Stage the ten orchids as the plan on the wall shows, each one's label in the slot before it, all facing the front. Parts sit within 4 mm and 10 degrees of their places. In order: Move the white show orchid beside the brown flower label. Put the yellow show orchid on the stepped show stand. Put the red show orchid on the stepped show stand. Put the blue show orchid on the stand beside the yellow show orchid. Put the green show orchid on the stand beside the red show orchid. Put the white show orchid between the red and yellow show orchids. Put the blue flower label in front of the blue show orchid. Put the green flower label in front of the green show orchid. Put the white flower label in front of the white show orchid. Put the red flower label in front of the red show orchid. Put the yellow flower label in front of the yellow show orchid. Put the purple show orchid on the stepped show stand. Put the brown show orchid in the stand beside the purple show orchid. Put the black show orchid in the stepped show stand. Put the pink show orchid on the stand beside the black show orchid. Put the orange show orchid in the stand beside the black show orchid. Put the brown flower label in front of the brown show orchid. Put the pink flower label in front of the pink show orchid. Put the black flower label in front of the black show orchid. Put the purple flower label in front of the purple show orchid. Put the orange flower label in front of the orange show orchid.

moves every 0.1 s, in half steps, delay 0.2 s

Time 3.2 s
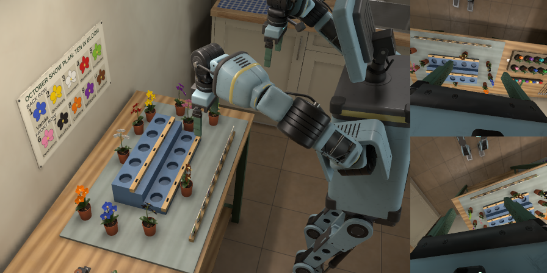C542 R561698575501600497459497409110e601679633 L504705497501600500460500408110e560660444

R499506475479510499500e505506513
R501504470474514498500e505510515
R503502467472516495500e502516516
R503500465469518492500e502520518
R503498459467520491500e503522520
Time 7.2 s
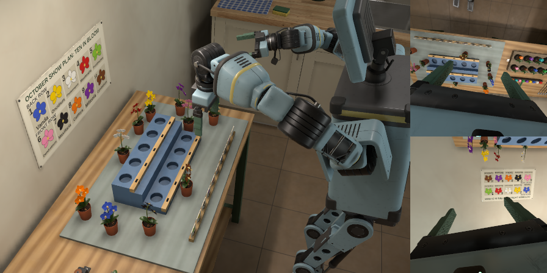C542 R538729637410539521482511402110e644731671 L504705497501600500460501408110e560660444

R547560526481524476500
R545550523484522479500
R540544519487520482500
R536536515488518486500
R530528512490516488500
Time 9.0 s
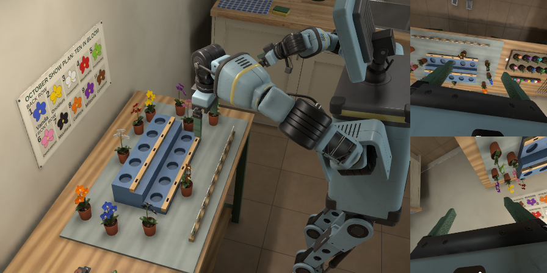C542 R554748646432565534454500411110e651733672 L504706494498600500462499408110e561661442

L490510444500492511500e526506458
L490516438502492513500e527514448
L491524434502494516500e528522441
R500498500 L492526432503494517500e532528437
L495536435505496515500e532536437
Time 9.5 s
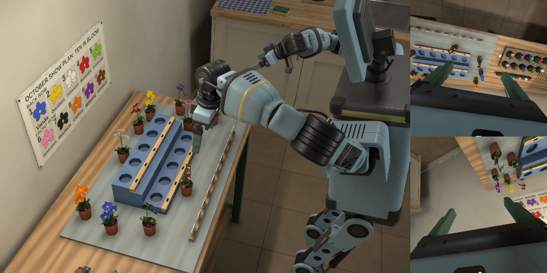C542 R554748646432565534454500411110e651733672 L501710476485599500469495405110e568664429

L498542441506498517500e532544434
L501548452508502518500e532552434
L503554467508504518500e528560438
L505562483509506517500e520572444
L504560496512506517500e517582447
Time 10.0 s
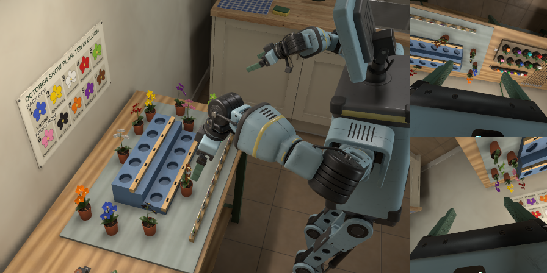C542 R555748645432565534454500411110e651733672 L501723463469595507469497405110e576677411

L504562501512504517500e511586456
L501564501510500512500e503586467
L497564503509494508500e494586478
L493566504506488505500e483588489
L490560513503488506500e479586499
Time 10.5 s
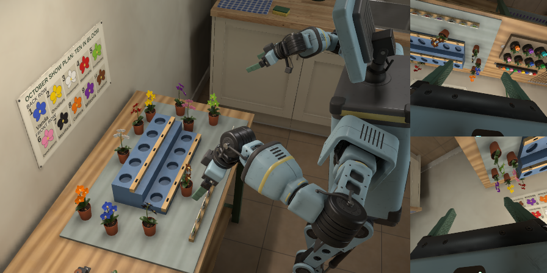C542 R555748645432565534454500411110e651733672 L501739463459590516468502405110e578700401

L491558530503490506500e469578507
L489548547503494508500e464574515
L489538558502496510500e457566525
L491530568503498511500e453560532
L491510577505500515500e452548540
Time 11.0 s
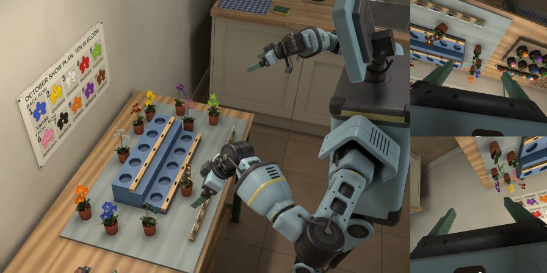C542 R555748646432565535454500411110e651733672 L498753474450585515476503403110e569722403

L495516581503504514500e450544544
L494492579503504517500e453528544
L498492581503504517500e453522544
L502486576503506517500e457516545
L505484571503506517500e462510541
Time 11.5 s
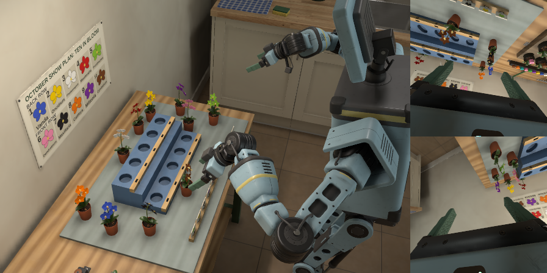C542 R554748646432565535454500411110e651733672 L497754496439577519473502404110e556732414

L505480562502506516500e467504538
L506482555503506514500e471502536
L506480547505504513500e477498528
L507490537503502508500e481500523
L505488527502502507500e486498517
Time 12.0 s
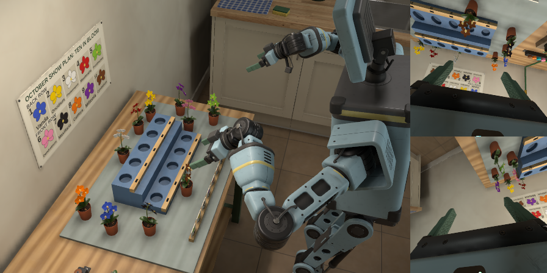C542 R555748646432565535454500411110e651733672 L498750510431568524469501405110e548733424

L503490517500502506500
L502498507
hold
hold
hold
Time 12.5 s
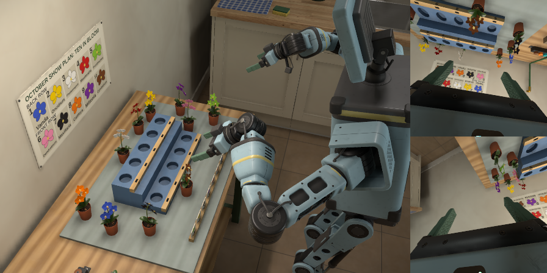C542 R554748646432565535454500411110e651733672 L499748514428565525467500405110e545733427

B500501499
B500503494
B501507488
B502511482
B502515476
B502519470
B503522465
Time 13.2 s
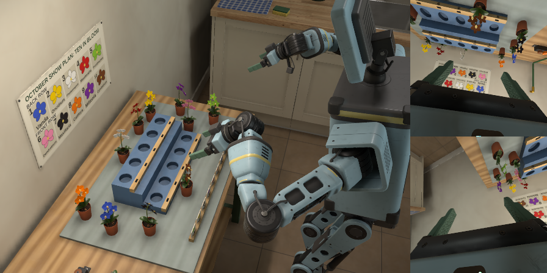C542 R558748646434565538450500414110e656733667 L496748518430565528463500407110e538733428

B504525460
B504528455
B505531451
B505533448
B505534444
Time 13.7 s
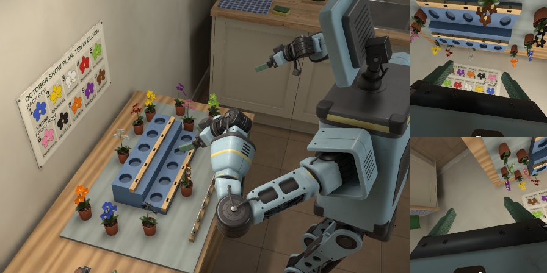C542 R568748646440565547438500421110e669733651 L488748527434565538450500413110e515733434

B506535442
B507537440
B506538439
B506538438
B506538438
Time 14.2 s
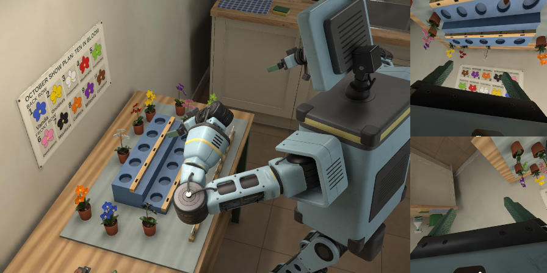C542 R585748642453565560421500438110e683733626 L479748547445565552431500428110e485733448

B507538439
B506537440
B506535442
B506534445
B505532448
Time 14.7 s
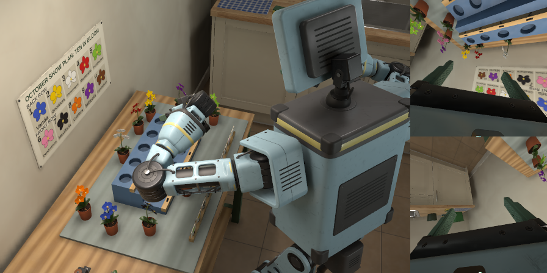C542 R599748635468565569409500458110e692733597 L474748566459565563416500445110e458733469

B504530452
B504527456
B504524460
B503521465
B502518471
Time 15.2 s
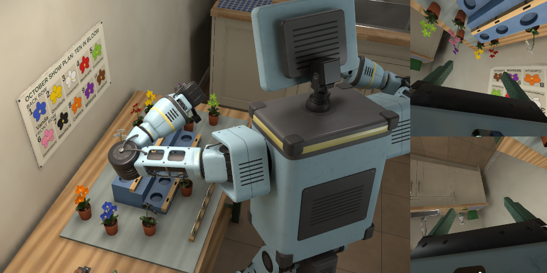C542 R609748628480565573404500473110e693733574 L474748580470565569408500460110e441733489

B502515477
B502511483
B501507489
B500503495
hold
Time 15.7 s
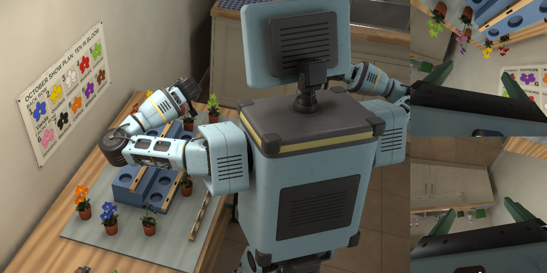C542 R613748624486565575402500482110e693733563 L475748589476565572405500468110e434733499

hold
hold
hold
L484506496500510500460
L466512492500522500460
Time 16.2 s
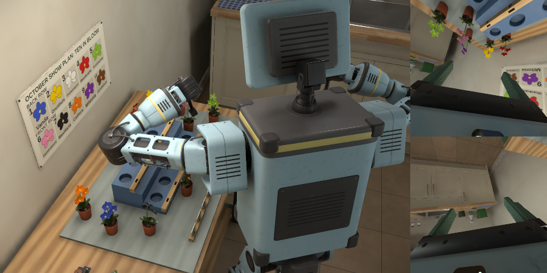C542 R614748624487565575401500483110e693733563 L475748589476565572405500469110e434733499

L437516485497530500461
L417520480494532500500
L405518479494532500500
L403518477494530500500
L405520476496528499500
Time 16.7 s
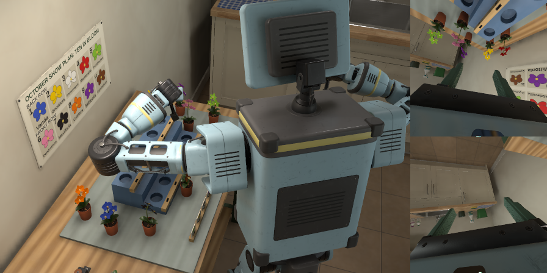C542 R614748624487565575402500483110e693733563 L460752586493567574400499491065e429725475

L406526472494528500500
L409536469496528502500
L417546466497528500500
L427560464499528501500
L437570465500530500500
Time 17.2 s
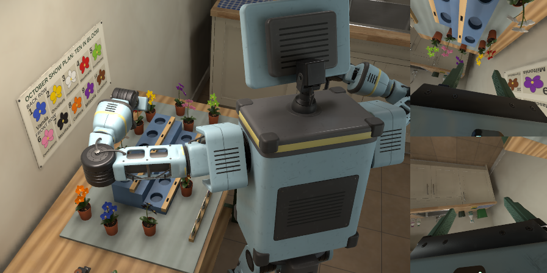C542 R614748624487565575402500483110e693733563 L433761577515570570402500520065e429718462

L447580466503530500500
L454586467504532498500
L459590467504532498500
L464592471506532497500
L470594474506534497500
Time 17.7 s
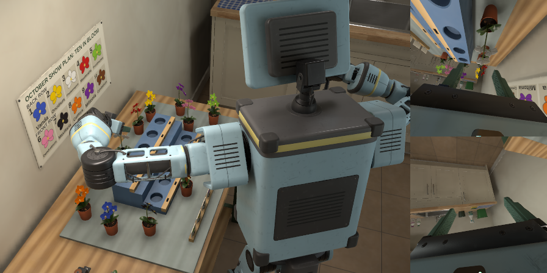C542 R614748624487565575402500483110e693733563 L418782568534568565411501546065e429723465

L475592479506534497500e508564565
L486574489504530498500
L496548499503522500500
L501528499500512500500
hold
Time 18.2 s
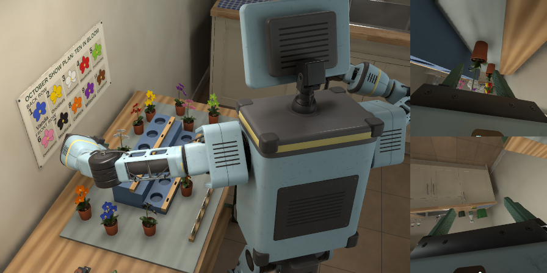C542 R614748624487565575401500483110e693733563 L413803563553564556428500569065e431738480

hold
hold
L512516519499498501500
L525530535
L532538539500498500500
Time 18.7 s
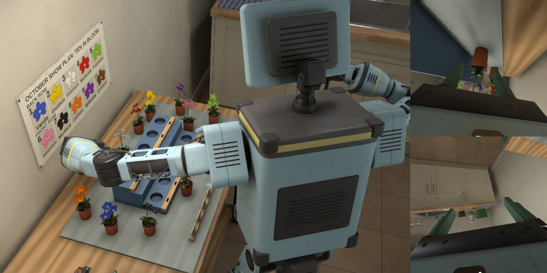C542 R614748624487565575401500483110e693733563 L413804563554564555429500570065e432740482

L529534533
L523528525
L515518517
L507508507
hold
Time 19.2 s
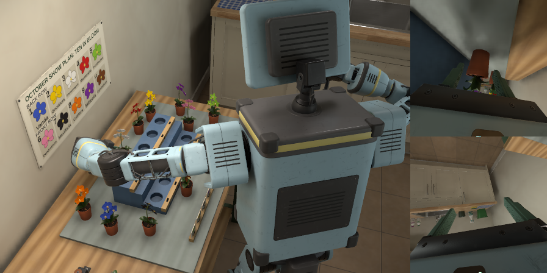C542 R614748624487565575401500483110e693733563 L420813572553564555428500569065e434745488

hold
L500500500500500500480
hold
hold
hold
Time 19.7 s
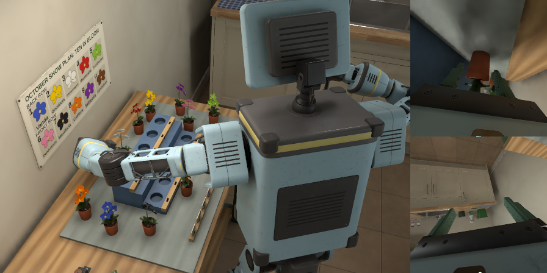C542 R614748624487565575401500483110e693733563 L421814573553564555428500569050e434745488

hold
hold
L500470500500500500497
L501436501500502500500
L509410503501504501500
L521402506500506500500e482448472
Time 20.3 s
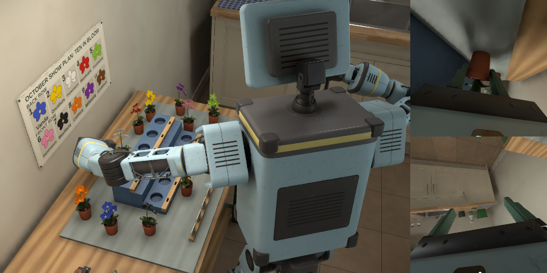C542 R614748624487565575401500483110e693733563 L421807573553564555428500570047e433742485

L537400510500510500500e487452479
L551408515500512500500e491464486
L567420522501512499500e495472490
L583440526500512497500
L594452531501510499500
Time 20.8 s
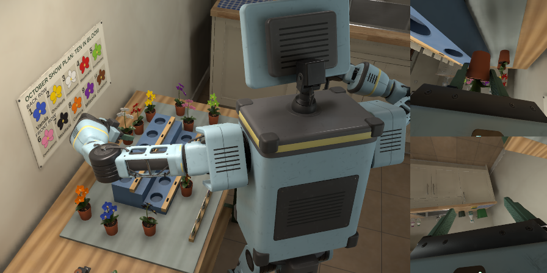C542 R614748624487565575401500483110e693733563 L433782577558565550434500576047e430731480

L599466533501508499500
L601482532
L603494534503502497500
L603510531
L601524527501500499500e506514528
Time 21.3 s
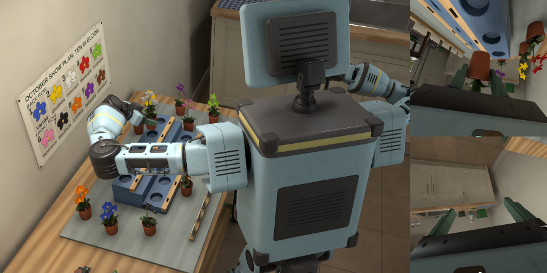C542 R614748624487565575401500483110e693733563 L459775585561563547439500579047e430731483

L600536520e508516532
L597542517e509520534
L597548514500502500500
L595550513500504500500
L591556512499504501500
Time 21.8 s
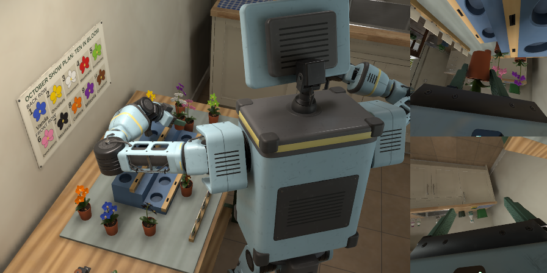C542 R614748624487565575401500483110e693733563 L484783591562563547439500579047e433737492

L585564509499504501500
L578572508499504501500
L568578507499504501500e529536542
L548572504500504500500e528532532
L526560502501504501500
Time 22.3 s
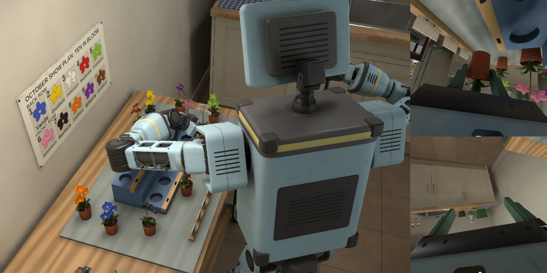C542 R614748624487565575401500483110e693733563 L509803594563564544443501582047e440747505

L508542500
L501526499
L500512500500500500500
L500508500
hold
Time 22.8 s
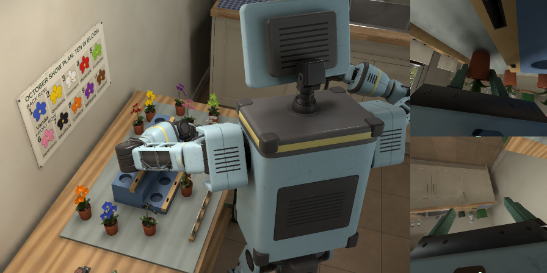C542 R614748624487565575401500483110e693733563 L512813594564564543444500583047e443752507

hold
hold
L499500499500500500511
hold
hold
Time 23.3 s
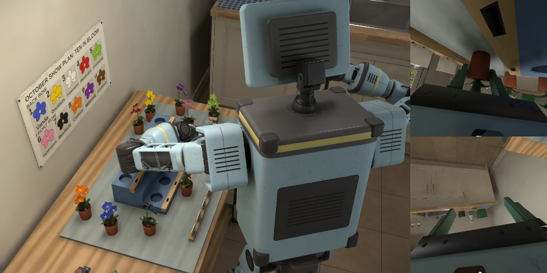C542 R614748624487565575401500483110e693733563 L512814594564564543444500583053e443752507

hold
R508510497500500500460 L490490493
R525530494500500500460 L473472482
R542548487500500500465 L461458474500498500500
R552564483 L455454472500492500500
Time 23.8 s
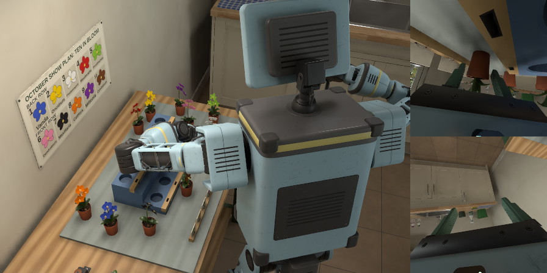C542 R617752623487565575401500483079e695733560 L508810592563564543444500583058e441750504

R552564483 L451446476499484501500
R543552486 L443434485496474504500
R529532492 L439424495496466504500
L441422502497462503500
L446426507499462501500
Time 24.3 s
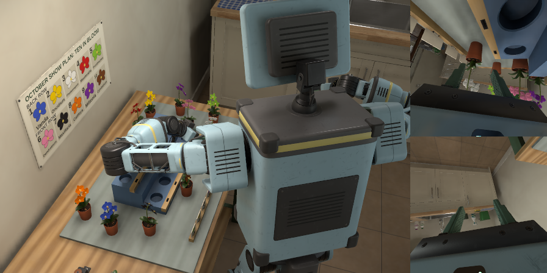C542 R628765620487565575401499483065e705731547 L495795587553567552430500571058e433738492

R500500500501500499500 L456432508499462499500
L463438510500460497500
L468442508501460499500
L470446505501460499500e495480490
L475448504501460499500
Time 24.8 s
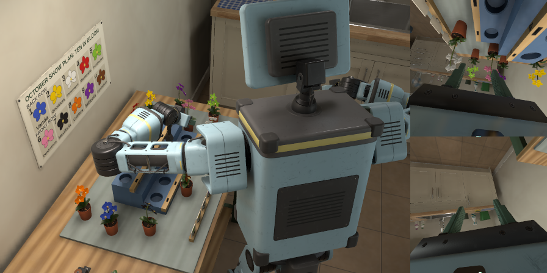C542 R628765619487565575401500483065e706731546 L483777589530567568409500541058e430731485

L477448503501460499500
L482448502500460500500
L483450500500462500500
L483450500500462500500
L484450499500460500500
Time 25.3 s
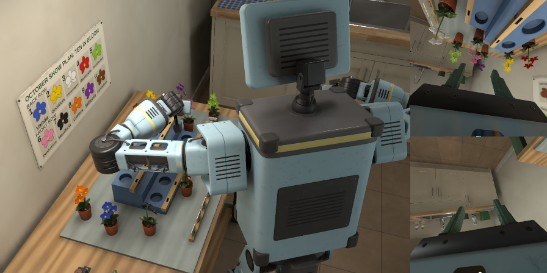C542 R628765619487565575401500483065e706731546 L477761589501567575400500502058e430728486

L484450499499460499500
L486456500499466499500
L486466500500472500500
L490478499500480500500
L496490499
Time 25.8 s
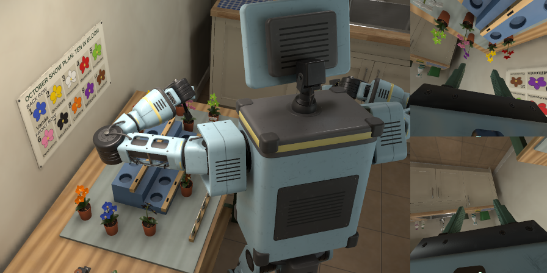C542 R628765619487565575401500483065e706731546 L473750589480567572404500473058e432727495

L500498500
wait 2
B500499501
B500498505
B500497510
B500495516
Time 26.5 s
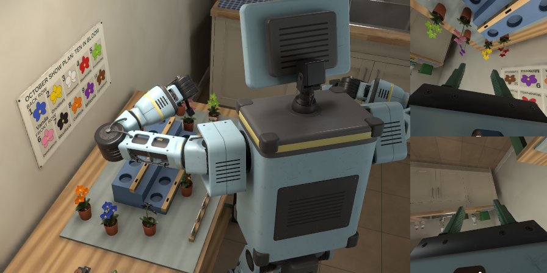C542 R628765620487565575402500483065e706731547 L473749589477567571405500469058e432727496

B500493521
B500491527
B500489532
B501488537
B501487541
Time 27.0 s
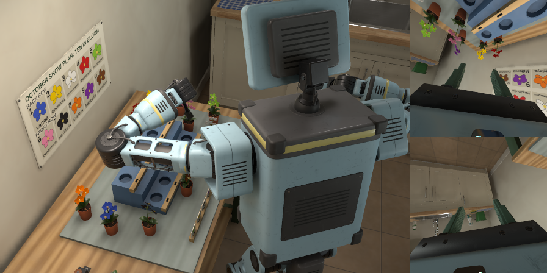C542 R620765625480565573403500474065e704731560 L468749580471567568408500460058e436727485

B501485546
B500483551
B501482555
B501481559
R499500501 B501479563
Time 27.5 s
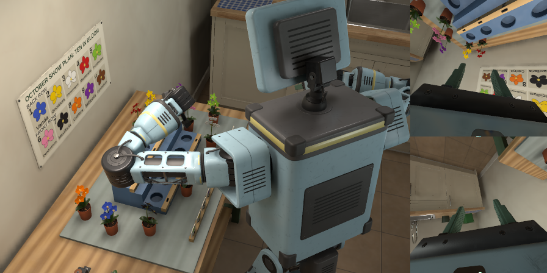C542 R604765633469565569409500459065e697731585 L461749565460567563416500446058e447727463

B501478567
B502477570
B502476573
B502475576
B502474578
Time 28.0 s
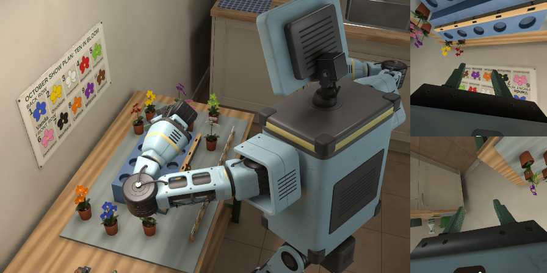C542 R575765640451565558424500435065e679731617 L457749536445567549434500425058e468727435

B502474580
B502473582
B502473584
B502472585
B502472585
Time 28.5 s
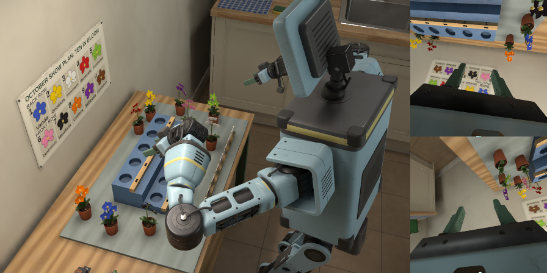C542 R541765639435565540447500415065e647731648 L460749503432567530459500409058e502727411

B502472586
B502472586
B502472586
B502472585
B502472585
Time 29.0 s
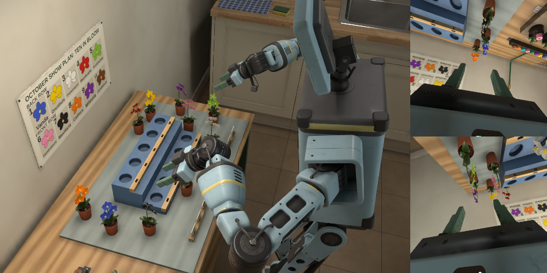C542 R508765626426565517477500403065e606731669 L475749472426567507491500400058e544727398

B502473583
B502473581
B502474579
B502475578
B502476575
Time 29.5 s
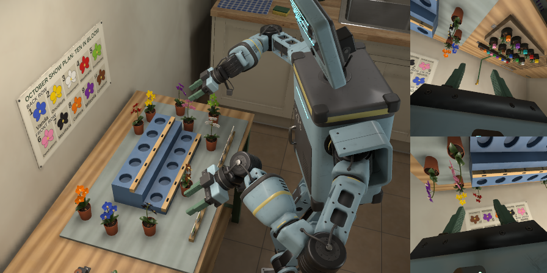C542 R482765605424565494508500400065e561731676 L498749448428567484522500402058e586727399

B502476572
B501477568
B501479565
B501480562
B501481558
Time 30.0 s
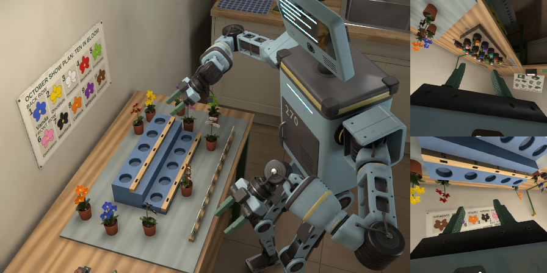C542 R466765583428565475532500405065e523731670 L521749435434567467545500411058e621727410

B501482553
B501484549
B501486544
B500487539
B500489534
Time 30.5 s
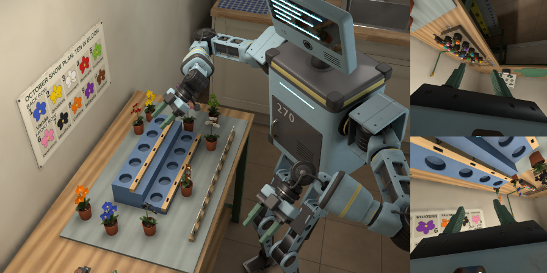C542 R458765562435565461551500414065e497731660 L542749428442567454563500422058e644727424

B500490530
B500492525
B500494519
B500496513
B500497508
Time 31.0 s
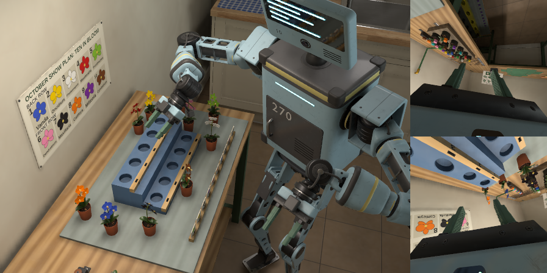C542 R455765550440565454561500420065e484731652 L554749426448567447571500430058e655727433

hold
hold
hold
hold
R495492523500490500500
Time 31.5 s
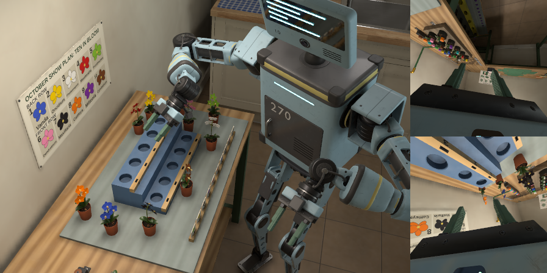C542 R455765548440565453562500422065e482731651 L556749426449567446573500431058e656727434

R489484547501480499500
R482468571503478497500
R478454584504480496500
R476446590506482497500
R476448590504486498500
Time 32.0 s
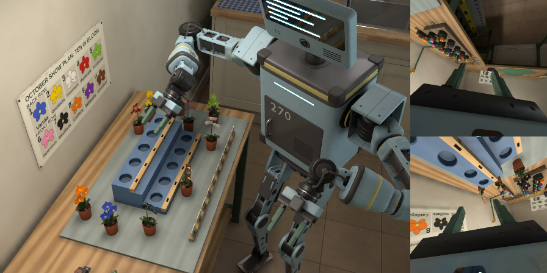C542 R452759562449567446573500432065e493716667 L556749426449567446573500431058e656727434

R476450593503488497500
R476452595501490499500e579446542
R479460598500490500500e575464535
R480470602500490500500e570480531
R482482604501490501500e562500528
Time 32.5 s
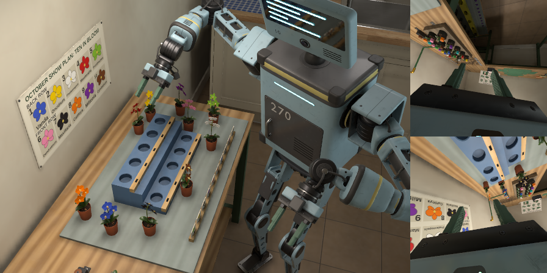C542 R445747584456569442580500439065e515699680 L556749426449567446573500431058e656727434

R486496605500490500500
R490510606499490501500
R495524605499488501500
R497534602499486501500
R500544596499484501500
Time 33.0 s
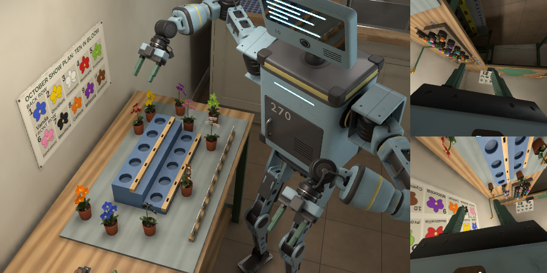C542 R441745612461568438585500447065e530704687 L556749426449567446573500431058e656727434

R503554593499484501500
R505560590501484501500
R508566585501482501500
R508572579500482500500
R508580571500480500500
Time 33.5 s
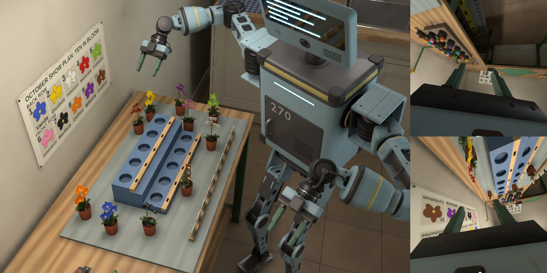C542 R442760640471566430593500462065e534715690 L556749426449567446573500431058e656727434

R507586562500480500500
R506594549500482500500
R504602534500482500500
R503606511500482500500
R501602493501486501500e460552479
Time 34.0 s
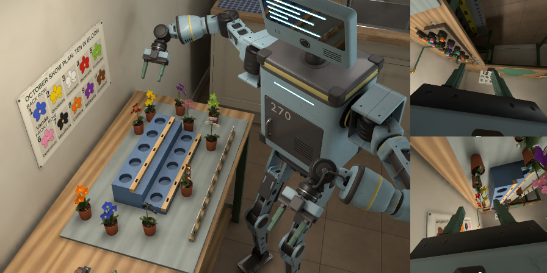C542 R444784655484564425598499479065e525725687 L556749426449567446573500431058e656727434

R499584480501490501500e477554481
R498562476500494500500e484552482
R498534484e491532489
hold
R499496499501500501500
